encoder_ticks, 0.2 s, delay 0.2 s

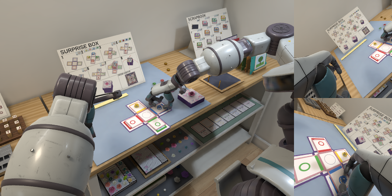R joints 140 40 -109 117 63 -50 54, 719 -8 835, 2 0 -100, 82 57 2, 19, tips 24 31 133, 25 85 135, 9 54 92. L joints 152 87 -92 126 87 -76 30, 603 401 1029, 0 0 -100, -99 17 0, 35, tips 23 -20 140, 23 -96 142, 9 -54 93. Torso joints 273. Base. Camera 67 549 1548, 64 -47 -61, -59 -81 0
3639,2506,806,3376,2765,1481,2663,19,24,31,133,25,85,135,9,54,92,3778,3040,1001,3477,3032,1181,2393,35,23,-20,140,23,-96,142,9,-54,93,273,0,0,2048

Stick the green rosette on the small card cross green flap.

3671,2519,814,3307,2873,1497,2545,16,24,32,132,25,84,136,8,54,92,3775,3039,999,3477,3030,1183,2394,35,23,-20,140,23,-96,142,9,-54,93,275,0,0,2048
